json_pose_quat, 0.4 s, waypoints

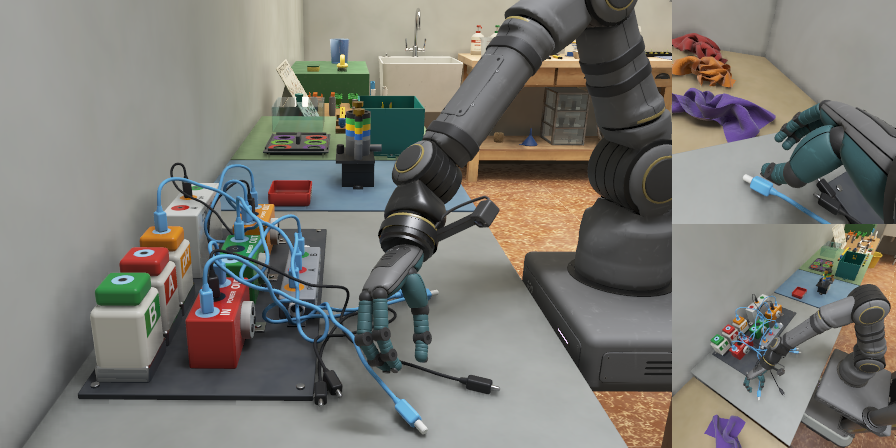R 409 307 81, -21 44 -87, 77 62 13, 28, tips 13 19 104, 18 60 105, 4 60 105. Base. Camera 476 863 415, 0 -94 -33, -100 0 0
{"arm": {"position": [0.409, 0.307, 0.081], "rotation": [0.195, -0.404, -0.879, -0.162], "gripper": 0.028, "thumb": [0.013, 0.019, 0.104], "index": [0.018, 0.060, 0.105], "middle": [0.004, 0.060, 0.105]}, "base": [0.000, 0.000, 0.000]}

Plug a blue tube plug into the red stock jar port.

{"arm": {"position": [0.423, 0.318, 0.076], "rotation": [0.251, -0.427, -0.868, 0.047], "gripper": 0.029}}
